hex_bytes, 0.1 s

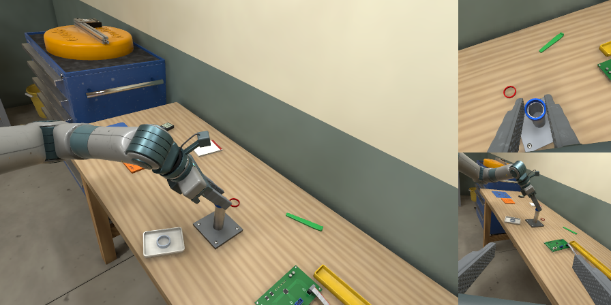R 84 369 -105, -8 34 94, 99 -9 12, 128. L 35 505 516, 59 75 29, 45 0 -89, 34. Camera 1422, 6 57 82, 99 -11 0

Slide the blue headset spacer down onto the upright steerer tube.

8008008008008008000007D580082E800800800CFD
